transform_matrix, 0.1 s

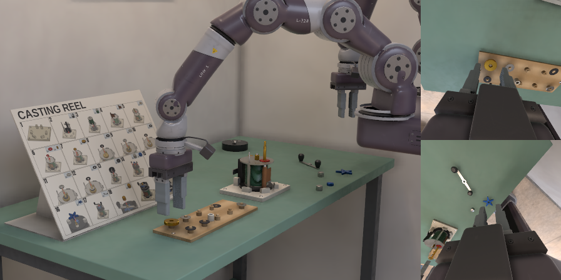R 325 -240 1022, -1 0 -100, -71 -71 0, 23. L 413 507 908, -1 0 -100, 0 -100 0, 46. Base. Camera -420 1584 1348, 55 -81 -21, -83 -56 1
right matrix: 0.709 -0.706 -0.008 0.325 -0.706 -0.709 0.004 -0.240 -0.009 0.003 -1.000 1.022; gripper: 0.023
left matrix: 1.000 -0.003 -0.006 0.413 -0.003 -1.000 -0.002 0.507 -0.006 0.002 -1.000 0.908; gripper: 0.046
base: 0.000 0.000 0.000

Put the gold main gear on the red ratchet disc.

right matrix: 0.709 -0.706 -0.008 0.325 -0.706 -0.709 0.005 -0.240 -0.009 0.002 -1.000 1.022
left matrix: 1.000 -0.003 -0.006 0.413 -0.003 -1.000 -0.002 0.507 -0.006 0.002 -1.000 0.906
